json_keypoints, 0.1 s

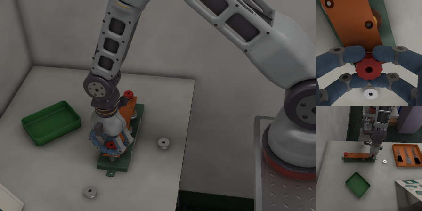R 714 -55 68, 0 0 -100, -94 33 0, 7, tips 19 -11 130, 18 12 131, -18 7 129, -18 -8 129. Base. Camera 442 735 972, 13 -73 -67, -99 -16 -2
{"arm": {"points": [714.5, -55.1, 187.8, 727.1, -59.5, 67.8, 701.6, -50.6, 67.8], "thumb": [19.1, -11.4, 129.9], "index": [18.4, 11.6, 130.6], "middle": [-18.4, 6.7, 129.3], "ring": [-18.4, -7.9, 129.4]}, "base": [0.0, 0.0, 0.000]}

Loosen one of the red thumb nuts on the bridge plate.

{"arm": {"points": [713.6, -55.3, 188.8, 724.9, -59.6, 68.8, 701.8, -50.9, 68.8], "thumb": [19.1, -13.4, 130.0], "index": [18.4, 12.6, 129.6], "middle": [-18.4, 11.7, 129.3], "ring": [-18.4, -11.9, 129.4]}, "base": [-0.2, 0.0, 0.000]}
